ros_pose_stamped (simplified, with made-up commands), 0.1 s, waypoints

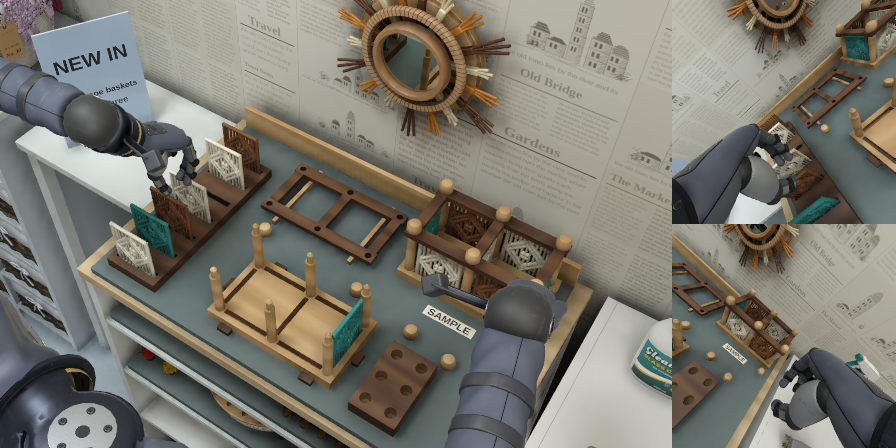R 568 -396 1017, 1 0 -100, 96 26 1, 9, tips 15 30 124, 15 64 125, 6 44 74, -10 40 66, -21 39 59. L 476 176 969, 0 0 -100, -100 -4 0, 20, tips 15 -29 125, 24 -64 125, 6 -65 126, -10 -41 66, -21 -39 59. Base. Camera -23 -618 1931, 48 43 -76, 68 -74 1
right_pose: {position: {x: 0.5675, y: -0.3963, z: 1.0173}, orientation: {x: 0.607, y: 0.795, z: 0.004, w: 0.003}}
right_gripper: {position: 0.0093}
right_thumb: {thumb_x: 0.0149, thumb_y: 0.0296, thumb_z: 0.1239}
right_index: {index_x: 0.0152, index_y: 0.0641, index_z: 0.1253}
right_middle: {middle_x: 0.0064, middle_y: 0.0436, middle_z: 0.0741}
right_ring: {ring_x: -0.0097, ring_y: 0.0400, ring_z: 0.0657}
right_little: {little_x: -0.0214, little_y: 0.0388, little_z: 0.0593}
left_pose: {position: {x: 0.4757, y: 0.1764, z: 0.9694}, orientation: {x: 0.722, y: -0.692, z: 0.002, w: 0.001}}
left_gripper: {position: 0.0202}
left_thumb: {thumb_x: 0.0149, thumb_y: -0.0293, thumb_z: 0.1246}
left_index: {index_x: 0.0239, index_y: -0.0641, index_z: 0.1254}
left_middle: {middle_x: 0.0060, middle_y: -0.0649, middle_z: 0.1259}
left_ring: {ring_x: -0.0100, ring_y: -0.0406, ring_z: 0.0662}
left_little: {little_x: -0.0213, little_y: -0.0388, little_z: 0.0593}
base: {forward: 0.0000, left: 0.0000, turn_left: 0.000}

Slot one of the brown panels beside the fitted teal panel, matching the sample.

right_pose: {position: {x: 0.5676, y: -0.3962, z: 1.0181}, orientation: {x: 0.607, y: 0.795, z: 0.003, w: 0.003}}
right_gripper: {position: 0.0094}
right_thumb: {thumb_x: 0.0142, thumb_y: 0.0308, thumb_z: 0.1240}
right_index: {index_x: 0.0152, index_y: 0.0632, index_z: 0.1252}
right_middle: {middle_x: 0.0064, middle_y: 0.0433, middle_z: 0.0739}
right_ring: {ring_x: -0.0098, ring_y: 0.0400, ring_z: 0.0655}
right_little: {little_x: -0.0209, little_y: 0.0389, little_z: 0.0591}
left_pose: {position: {x: 0.4734, y: 0.2024, z: 0.9400}, orientation: {x: 0.755, y: -0.656, z: -0.001, w: 0.002}}
left_gripper: {position: 0.0200}
left_thumb: {thumb_x: 0.0150, thumb_y: -0.0289, thumb_z: 0.1246}
left_index: {index_x: 0.0239, index_y: -0.0642, index_z: 0.1254}
left_middle: {middle_x: 0.0060, middle_y: -0.0652, middle_z: 0.1259}
left_ring: {ring_x: -0.0101, ring_y: -0.0406, ring_z: 0.0653}
left_little: {little_x: -0.0213, little_y: -0.0397, little_z: 0.0580}
base: {forward: 0.0005, left: 0.0000, turn_left: 0.000}
